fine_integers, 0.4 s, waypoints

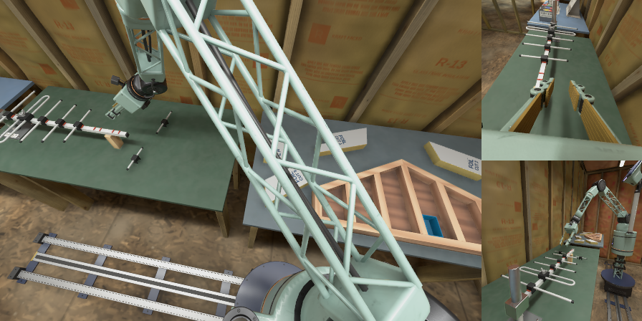R 610 891 168, 5 79 -61, 100 -6 1, 42. Base. Camera 49 223 799, 54 10 -84, 18 -98 0
61004,89054,16803,-17305,-16434,-8546,4198,0,0,0

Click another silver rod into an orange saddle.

67805,76176,10796,-17417,-15875,-8992,4198,-3,-13,0
